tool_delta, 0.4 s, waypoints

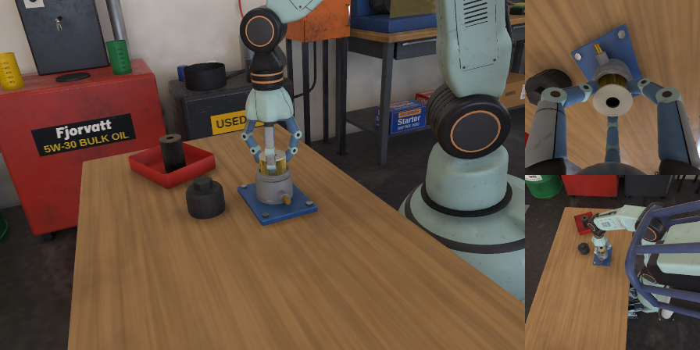R -5 331 742, -1 100 1, 83 1 -55, 46, tips 0 -30 145, 27 15 145, -26 16 145. Base. Camera 427, -3 44 90, 100 8 0

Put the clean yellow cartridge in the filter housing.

R500500500500500499505t500496500i503502500m497502500 B500500500
